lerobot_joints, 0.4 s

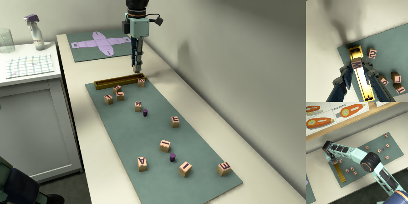R joints -35 54 18 67 -16 61 37, 475 441 84, -1 0 -100, 29 -96 0, 25. Torso joints 388. Base. Camera 432 -331 476, 12 79 -60, 99 -12 5
{"j1.pos": -35.2, "j2.pos": 54.4, "j3.pos": 17.6, "j4.pos": 66.9, "j5.pos": -16.1, "j6.pos": 61.5, "j7.pos": 36.8, "grip.pos": 18, "t1.pos": 387.6, "forward.pos": 0.0, "left.pos": 0.0, "turn_left.pos": 0.0}

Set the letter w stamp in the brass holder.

{"j1.pos": -35.3, "j2.pos": 56.4, "j3.pos": 17.2, "j4.pos": 66.2, "j5.pos": -16.3, "j6.pos": 60.2, "j7.pos": 36.6, "grip.pos": 1, "t1.pos": 387.6, "forward.pos": -0.1, "left.pos": -0.2, "turn_left.pos": 0.0}
